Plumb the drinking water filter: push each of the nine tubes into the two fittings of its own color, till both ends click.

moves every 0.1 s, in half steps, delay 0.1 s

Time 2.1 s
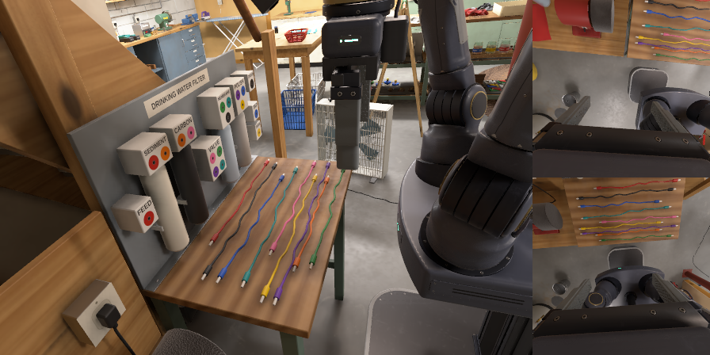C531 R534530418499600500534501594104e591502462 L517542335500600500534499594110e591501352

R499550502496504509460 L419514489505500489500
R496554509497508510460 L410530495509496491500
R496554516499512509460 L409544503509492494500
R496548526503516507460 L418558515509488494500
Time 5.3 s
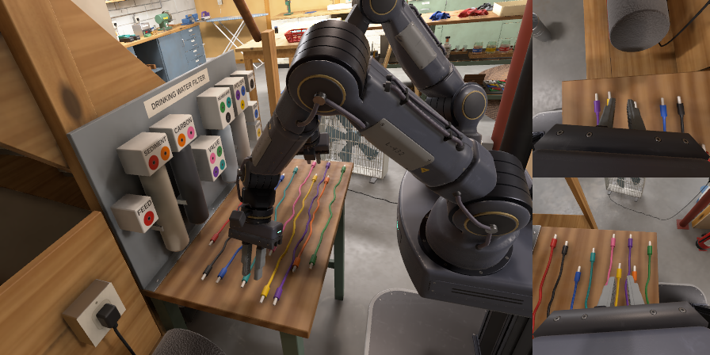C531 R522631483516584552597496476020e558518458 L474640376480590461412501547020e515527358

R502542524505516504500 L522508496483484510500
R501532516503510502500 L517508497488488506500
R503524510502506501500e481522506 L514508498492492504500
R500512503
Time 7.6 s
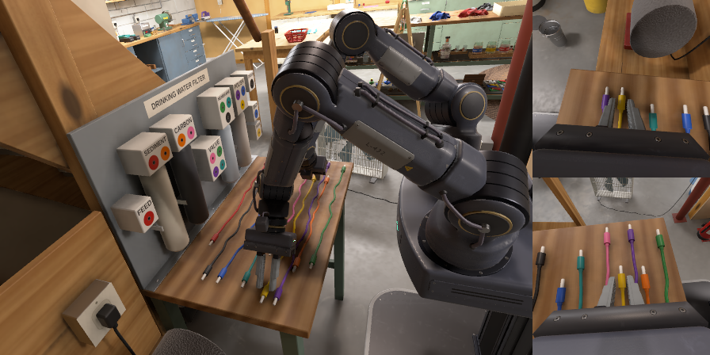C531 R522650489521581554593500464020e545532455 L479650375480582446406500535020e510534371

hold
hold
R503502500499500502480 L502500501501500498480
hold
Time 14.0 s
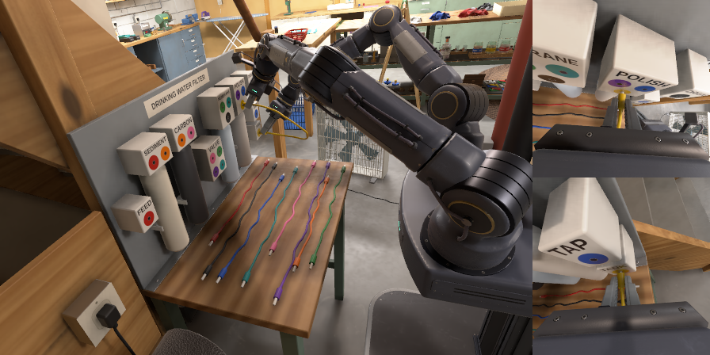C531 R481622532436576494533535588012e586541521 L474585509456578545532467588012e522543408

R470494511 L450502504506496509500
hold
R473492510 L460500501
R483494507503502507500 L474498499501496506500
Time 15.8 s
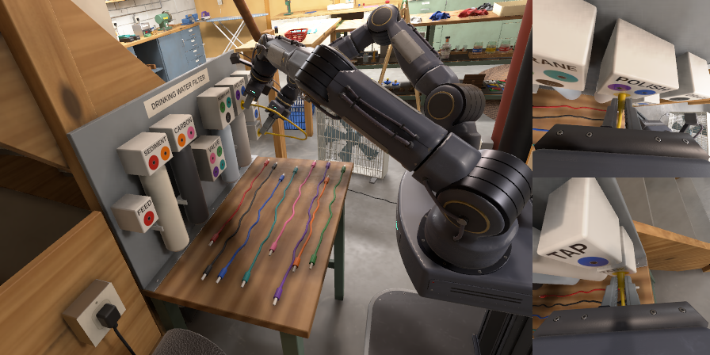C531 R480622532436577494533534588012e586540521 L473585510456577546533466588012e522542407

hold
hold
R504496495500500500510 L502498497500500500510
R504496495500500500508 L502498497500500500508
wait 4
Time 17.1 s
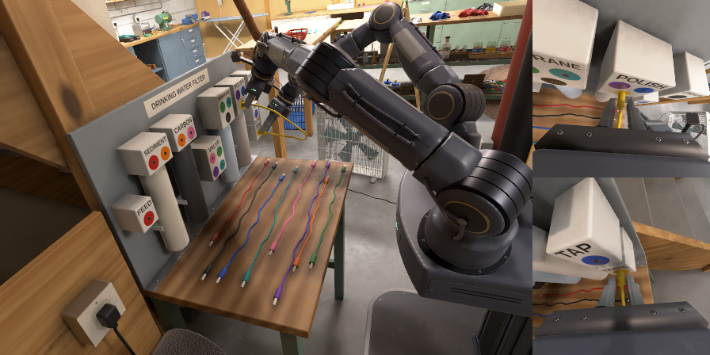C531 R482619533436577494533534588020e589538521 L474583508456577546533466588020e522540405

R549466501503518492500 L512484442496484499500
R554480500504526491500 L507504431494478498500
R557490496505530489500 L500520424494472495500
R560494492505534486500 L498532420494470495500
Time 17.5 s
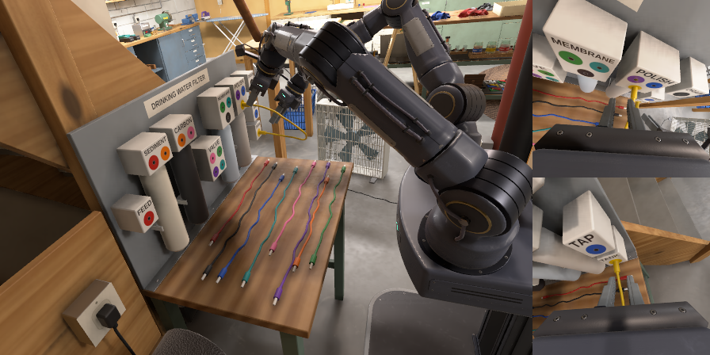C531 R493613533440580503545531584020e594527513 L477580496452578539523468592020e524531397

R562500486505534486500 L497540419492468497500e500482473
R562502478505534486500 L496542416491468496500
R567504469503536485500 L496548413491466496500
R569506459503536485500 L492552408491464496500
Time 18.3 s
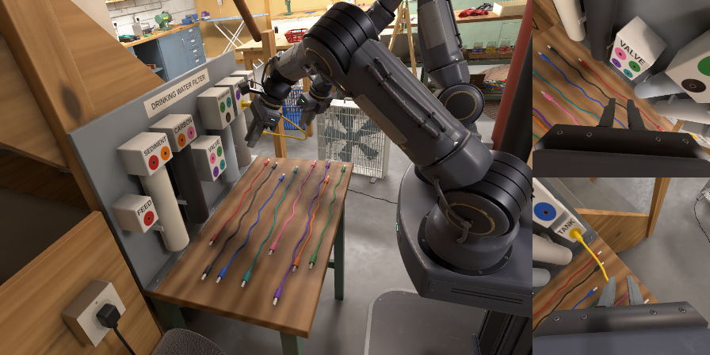C531 R521615521466588532585514551020e594508485 L474600460447585503474480594020e524524387

R546522422504532488500 L487558405489464495500e481512489
R531526419505534489500 L488556407489466495500
R508532417506534492500 L482558406490464493500
R484536422507534493500 L478554408492464494500
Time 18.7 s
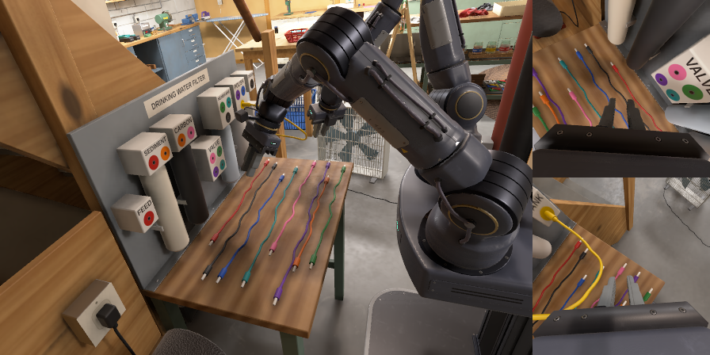C531 R530619505482589541595505530020e589506476 L471613440453587483449489585020e521526384

R459540436509536494500 L475554408491464496500
R440542450510536497500 L471552407491464499500
R426544469510536497500 L467552409491466499500
R418544488508536499500 L467552409493466500500e467536488
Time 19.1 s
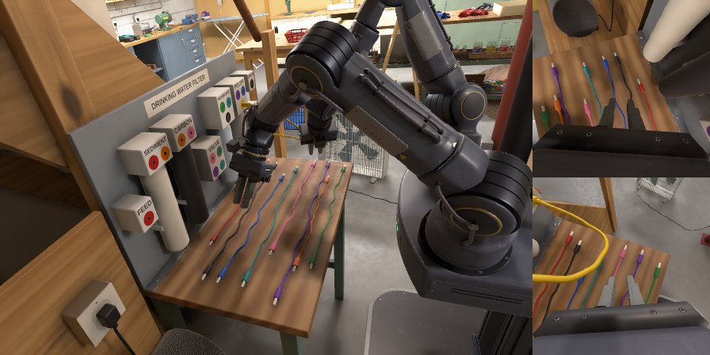C531 R523628491498587550600500504020e568512464 L465625420463586466428496569020e517530382

R415542505507534500500 L466550414492466501500e465540487
R416540514507532500500 L466548417492468501500
R424536517507528500500 L470544429493474500500
R437532516504522501500 L475540442494478501500
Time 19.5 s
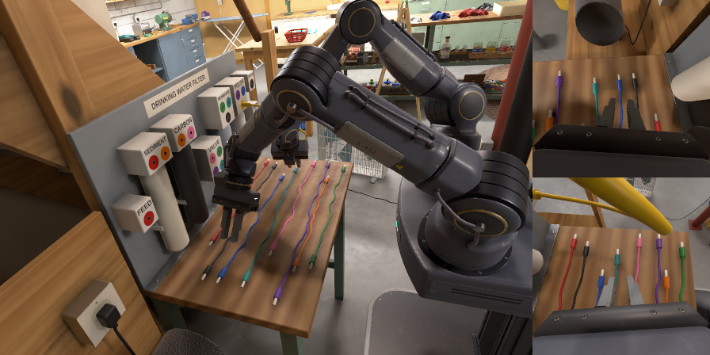C531 R504638491513583554597499478020e548529458 L457636401473584453413499549020e510538380

R455528515503516502500 L482534457496484502500
R476520510502510501500 L492524477498492503500
R488512506 L497514488499496502500
R496504502
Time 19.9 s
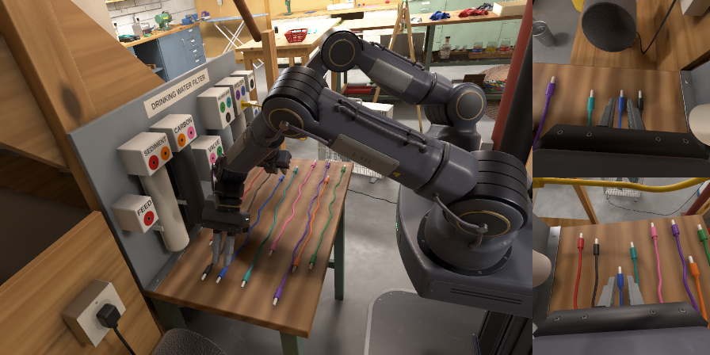C531 R494644494521582554594500465020e539542458 L453644392479582447407500537020e506544379

hold
hold
hold
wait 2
R502498501 L502498501
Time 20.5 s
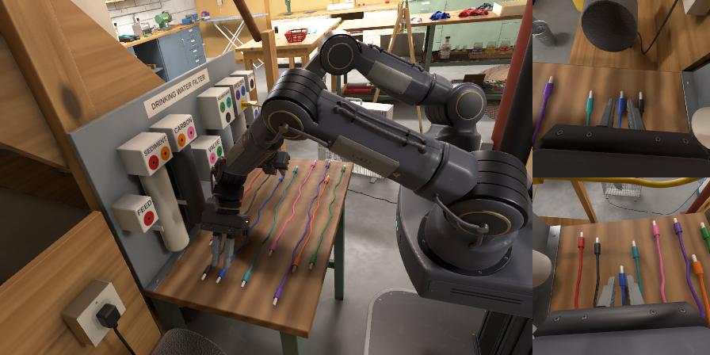C531 R493645494520582554594500465020e538543458 L452645391479582447407500537020e505545380

hold
L503498502
R502500501
L502498501
hold
R502504501500502500500 L501504498
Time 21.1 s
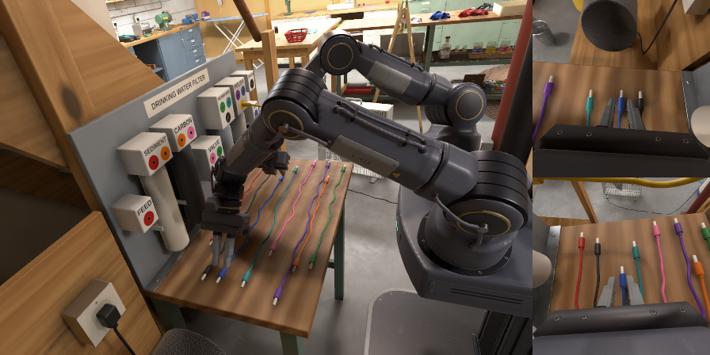C531 R493645494520582554594500465020e538543459 L452645392479582447407500537020e505545380

R506514502500504500500 L501514498
R508522503500504500500 L501522498
R506524502 L503526500
R502522501 L503522500
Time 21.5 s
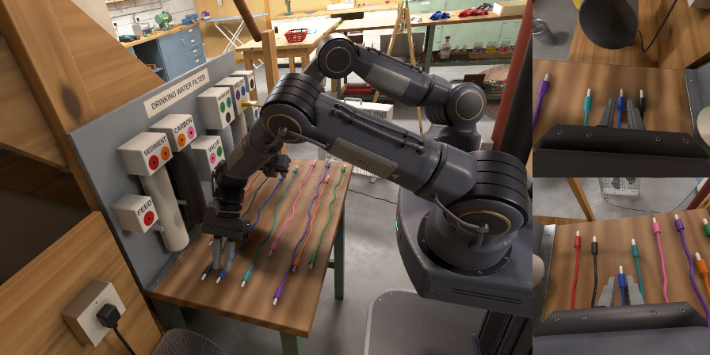C531 R494648495522582553593500463020e537545459 L452648392479582447407500537020e505547380

R502516501 L500514500
R503508500 L500508500
R501502498
L503502500
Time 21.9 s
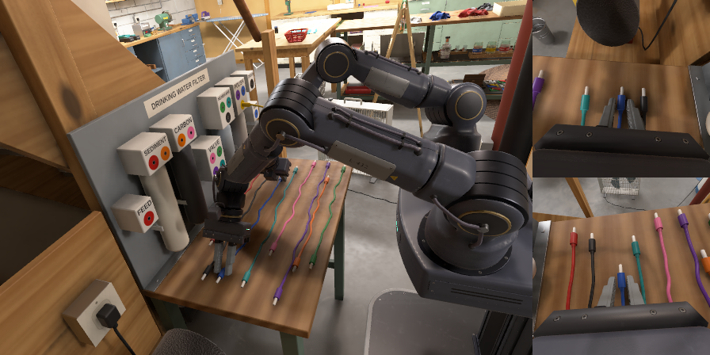C531 R494651495522582553593500463020e536547459 L452651392479582447407500537020e504549381

hold
R501500498500502500480 L503502500500500500480
hold
hold
hold
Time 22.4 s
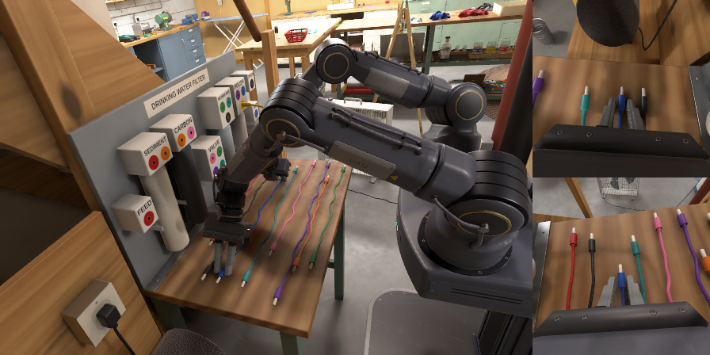C531 R494651495522581554592500462020e536547458 L452651392479582446407500537019e504549382

hold
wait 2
R506490499e505492506 L504490498
R508474499500498500500e513478507 L507472497
R528458495500496500500e522458504 L521448498500502500500
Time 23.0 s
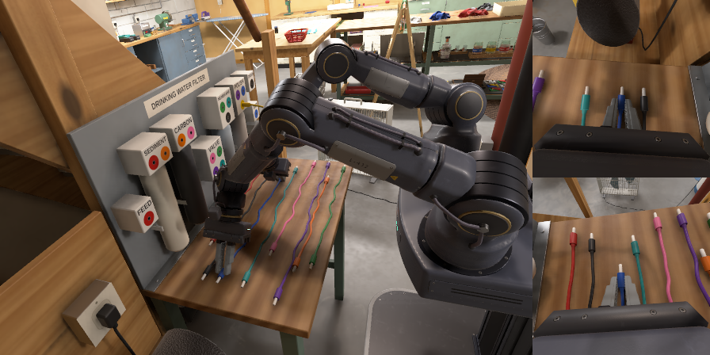C531 R494651495522582553592500462012e536547459 L452651392479582447407500537012e504549381

R559454490500494500500 L541434498499506502500
R584458486500494497500 L560428496500508503500e537430472
R598460484501492496500 L571426497500510503500e543426467
R600460488498488496500 L575426502502514504500
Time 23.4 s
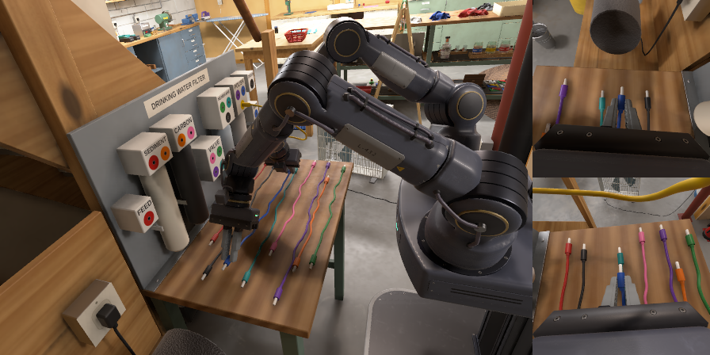C531 R505642493520582554594499466012e543534458 L460638391476582448409499541012e510536377

R596460493498486496500 L576426510503516502500
R592458499498484496500 L576424520504518501500
R580456506497482498500 L575422529506520502500
R560454516497480498500 L568424539508522503500
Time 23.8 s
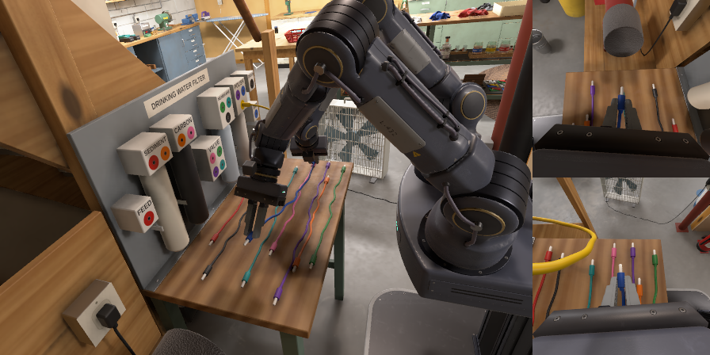C531 R525634491516582555597497476012e557519458 L476622393468582453414495551012e523520370

R546450525494476498500 L564424551509526504500
R530448534494474498500 L557428561510528503500
R515448540496472499500 L551430569512530501500
R502446546496470499500 L543428578513532502500
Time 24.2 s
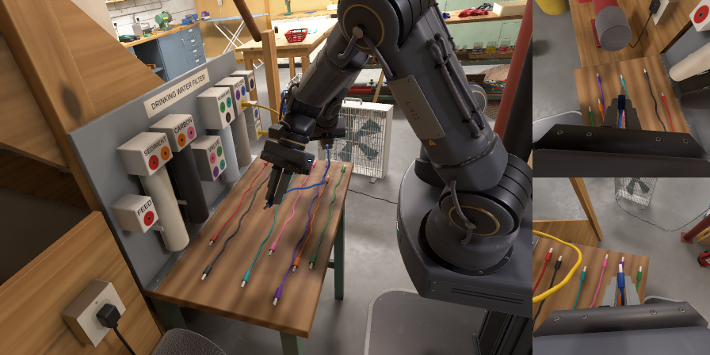C531 R535623496508584554600495494012e574509464 L490606403458584466426489566011e535510364

R492446549496472502500 L536430580513532502500
R483446552496470502500 L531428587513532502500e518492488
R477448552496470502500 L526428587513532502500e509496494
R469450554498468503500 L519430590515532503500
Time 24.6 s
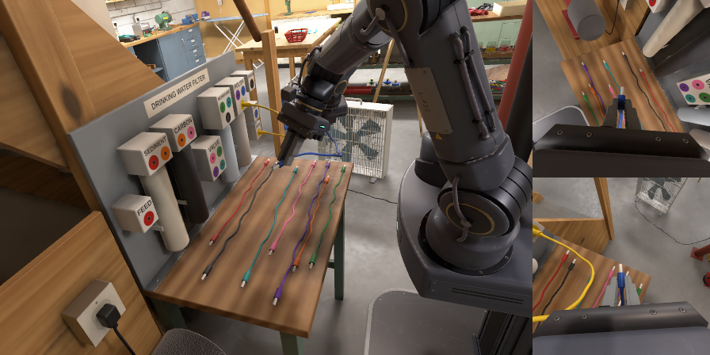C531 R534612507495586551599496516012e590504473 L498591421451586485444481581011e542507361

R463452552499468504500 L512432590514530505500
R458454551499470504500 L508434592512530504500
R454456551501468506500 L506434595512532504500
R449458550500466507500 L500436599514534505500
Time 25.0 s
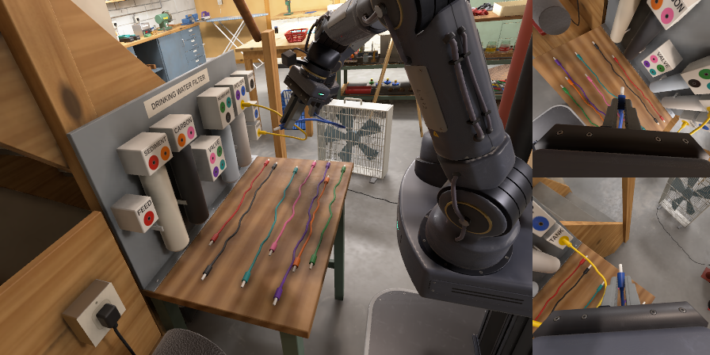C531 R526602518482586547592499538012e598504478 L501576441448585505464472589011e543507363

R449464547500466507500 L498442599514532505500
R446470540500466507500 L492450600514532505500
R445476535500464507500 L489460605513534507500
R447484526499464509500 L485474607513532507500e466530554
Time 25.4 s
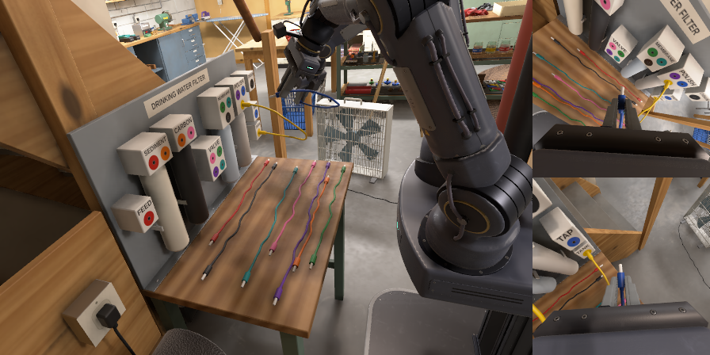C531 R514594529466585540580504560012e599506483 L500564463449582526488463592011e540509370

R448494517499464509500 L482490608513530507500
R453508503499464509500 L475510603511528505500
R457520491496462509500 L471526602511528505500
R460528484494464508500 L467540594511526505500
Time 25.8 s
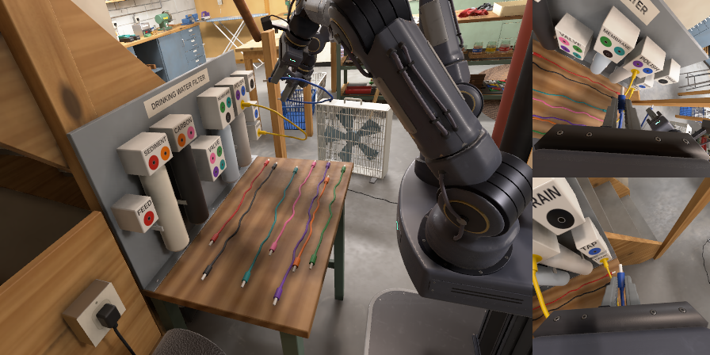C531 R503593533452583527561509579012e595509489 L496561487454577544510456589011e533516383

R461532479494468508500 L464548585510522507500
R464532479495474506500 L462548574508518506500
R467524484496482505500 L463540555505512504500
R471516489498488503500 L467528535503506502500
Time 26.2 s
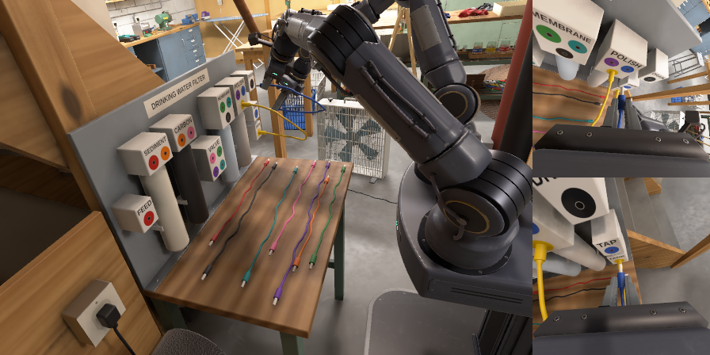C531 R494600530443581511540516590012e592515498 L488571506459572555527451583011e527528396

R475508497499494502500 L473514520503504502500
R486500499 L484504508
R494498498
hold
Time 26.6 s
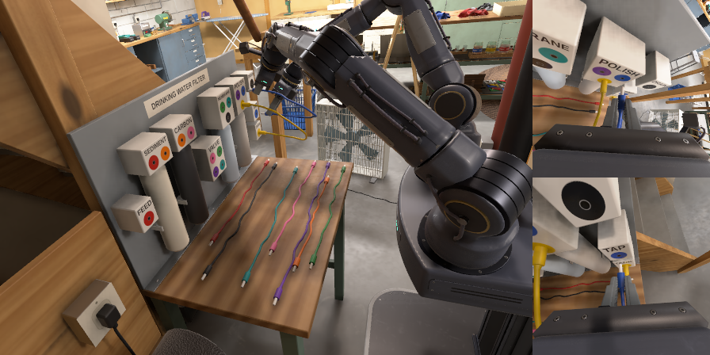C531 R489603529441581507535517592012e589518501 L482575512460571558531450581011e524534401

hold
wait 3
L501498496
R501496496 L500498493
hold
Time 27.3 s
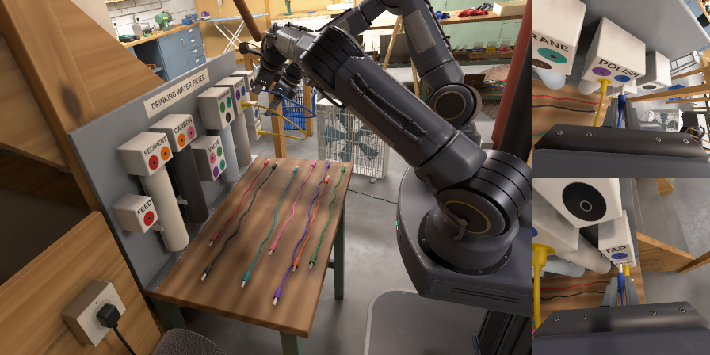C531 R489603529441581507535517592012e588518501 L482575512460571558531450581011e524534401

hold
hold
R494498501500498500500 L493498500
R488498503 L484498501
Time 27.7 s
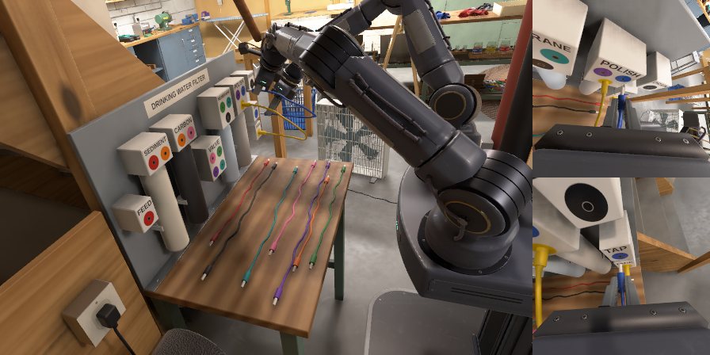C531 R488603529441581507535517592012e588518501 L482575512460571558531450581011e524534401

R485498504500498500500 L483500503
R486498502 L486498502
R489498502 L489498502
R489498502 L489498502
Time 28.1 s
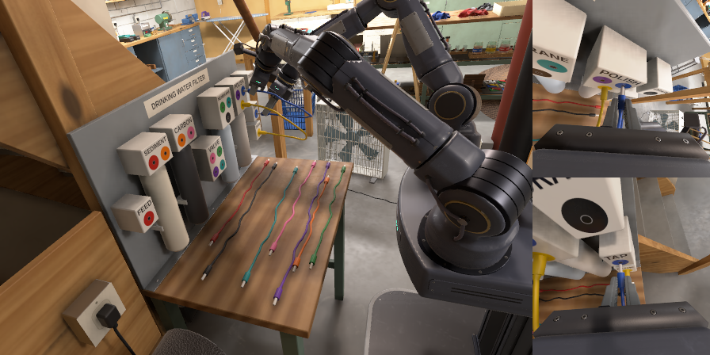C531 R485603530441581506533518593012e586520502 L478575513460571558531450581011e523536403

R485496504 L487498501500498500500
R482496504500500503500 L480498500
R477496505502500504500 L470500501502496504500
R473494507503502507500 L460500504
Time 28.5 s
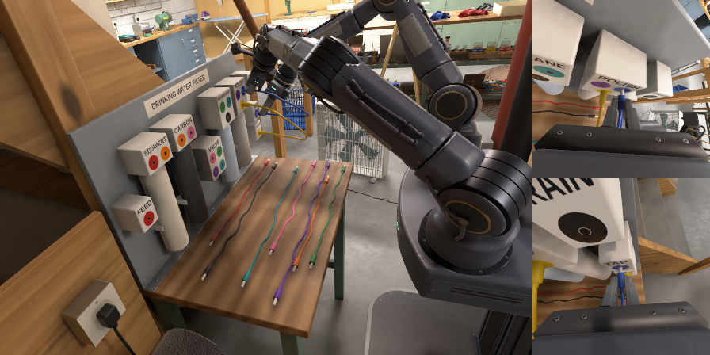C531 R483603531441581506533518593012e584522503 L476575514461571558530450581012e523539405

R473494507503502507500 L457500501502494504500
R466492510504500508500 L450500504503494507500
R466494510504500508500 L448502504
R471494509 L454502502
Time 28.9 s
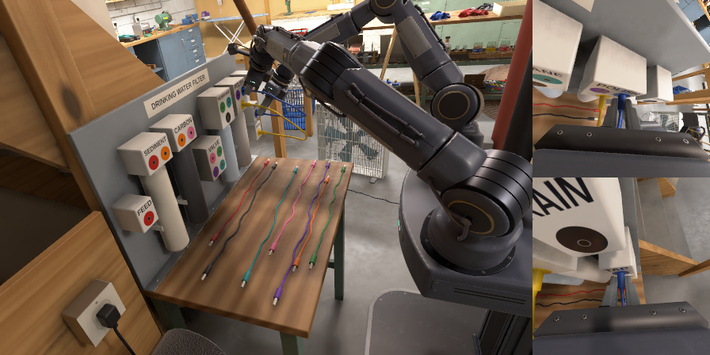C531 R481603532441580506533517593012e581524504 L474575515460571558530451581012e523542408

L454502502
R473492507 L457500501
R482494504503500507500 L470500498504494505500
R492494501502500504500 L484500496502496504500e494496491
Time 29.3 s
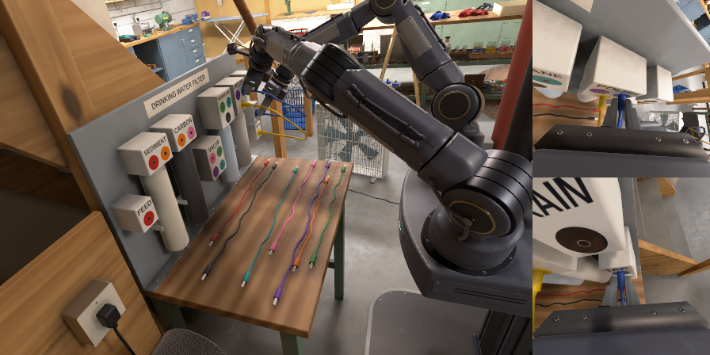C531 R481603532441581506534518592012e580524504 L474575515461571558530450581012e523543408

R498496496500500503500 L494498495500498503500
R502496494500498500500 L499498494502498501500
R502496494 L499498494
hold
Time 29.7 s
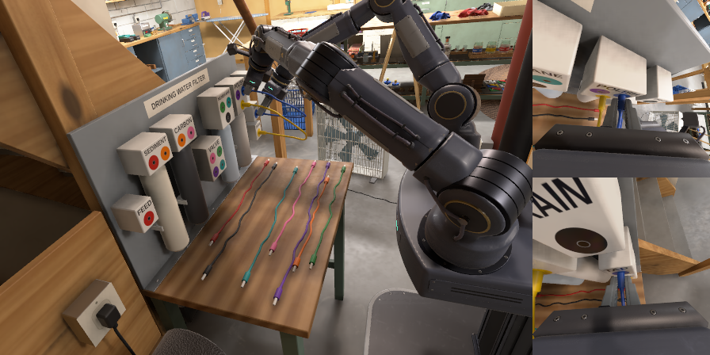C531 R481603532441581506534518592012e582523503 L474575515461571559530450581012e522541406

hold
L504496495500500500500 B500500500
hold
hold
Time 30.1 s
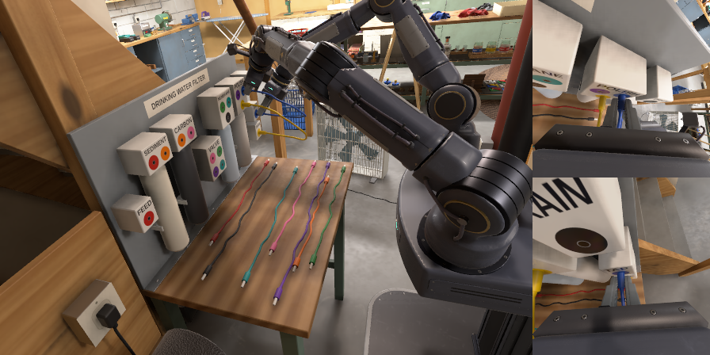C531 R481603532441581506534518593012e582522503 L474575515461571559530450581012e522541406

L502496497
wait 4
R500496493500498500510 L504498495500500500510
R500496493500498500508 L504498495500500500508
hold
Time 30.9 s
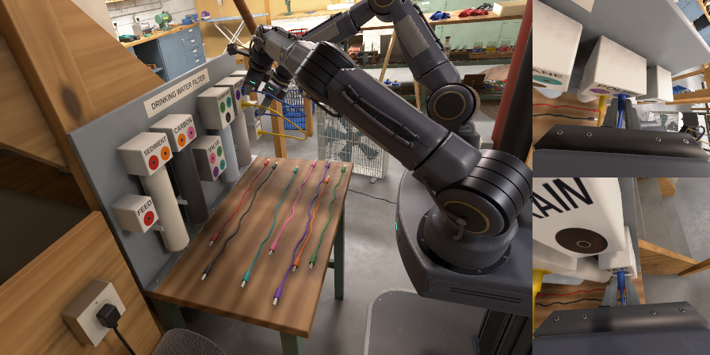C531 R481603532442581506534517593012e582522503 L474575515461571558530450581012e522541406

hold
R503498500
hold
R504496498 L501496496
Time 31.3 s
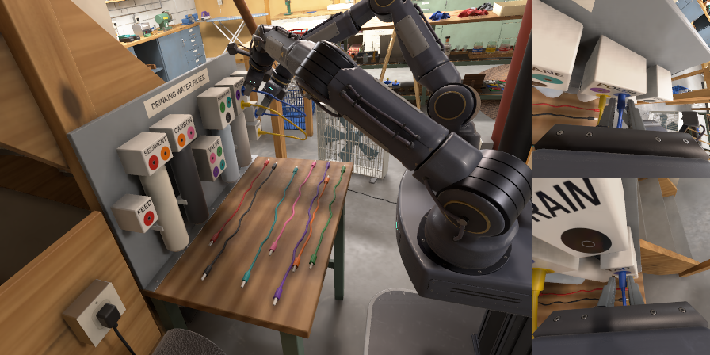C531 R480603532441581506533517593020e582522503 L474575514461571558530450581020e522540406

R514480498 L506484485
R527464497500502500500 L511472468500498500500
R541454498501508498500 L509470453500494500500
R548454498502514497500 L503482441498488499500
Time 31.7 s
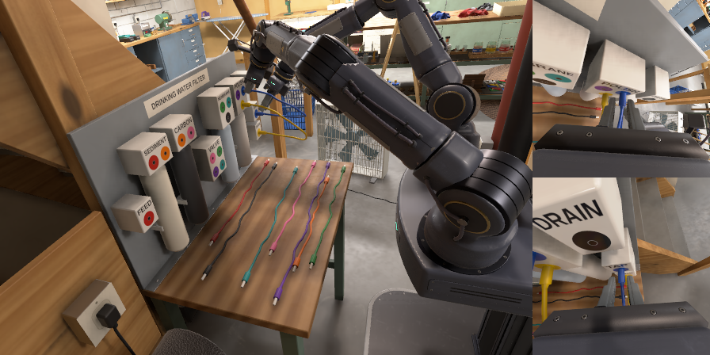C531 R484598532442581506534518592020e585520502 L476572510460571558529450582020e522537403

R556464501502522494500 L490506431495482496500
R563478501504530491500 L480528424494476495500
R568490497504534488500 L474546420492472497500
R573496488504534488500 L472552419491470496500e497486470
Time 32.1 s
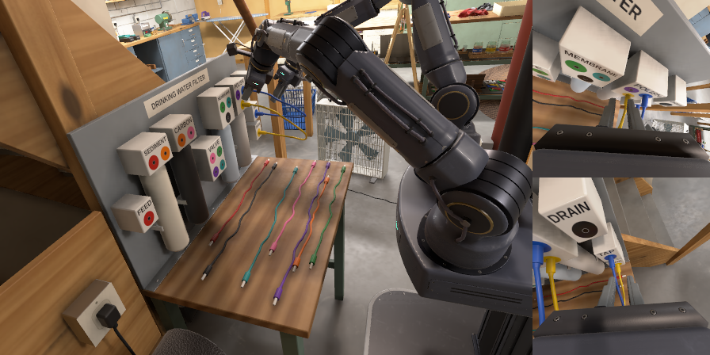C531 R497592532448584518551513585020e593512494 L473575496454574549516452587020e522529393

R580504478504534488500 L474556417490468493500e493492475
R584512465502536487500 L473560414490468493500e495494479
R587520451502536487500 L476562414490468493500
R588528440502536487500 L477566409489466492500
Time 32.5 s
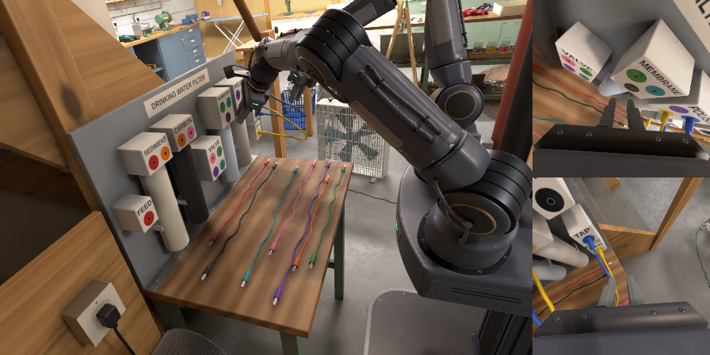C531 R514594527463587532572506569020e600506485 L467588478448579532493458591020e522526387

R580534430502536487500 L478562410486466492500
R568542423501534488500 L480562414486468492500
R550548417503532490500 L482560416489468492500
R530554413504532491500 L482558416489468492500e485512494
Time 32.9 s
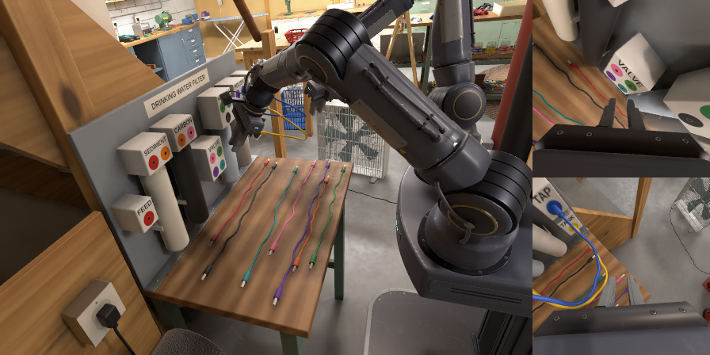C531 R530602512479589541587498549020e606504480 L462602460447584511468468589020e521526385

R506558413506532492500 L482556416489468492500e482516494
R482560418506530495500 L483552421487470493500e484516498
R462566426507530497500 L482550418487470493500
R449566441508530499500e367542449 L481550420487470493500
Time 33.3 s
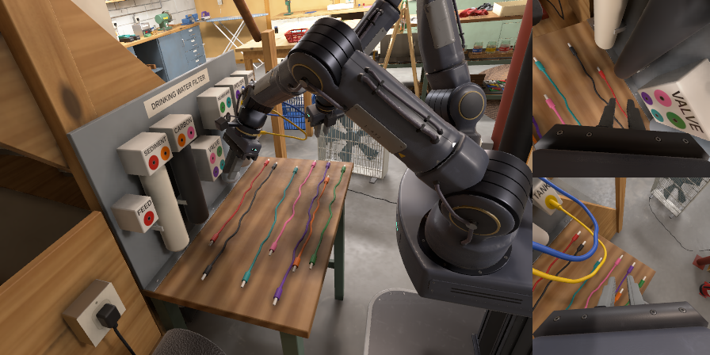C531 R529615494494587548596491528020e589505474 L458614442451587492447478582020e518529383

R434564465508532499500 L479550416487468493500
R425562488506532502500 L477550415486466495500
R422556516506532505500 L475548415486466495500
R424548541506532505500 L475546415488466496500
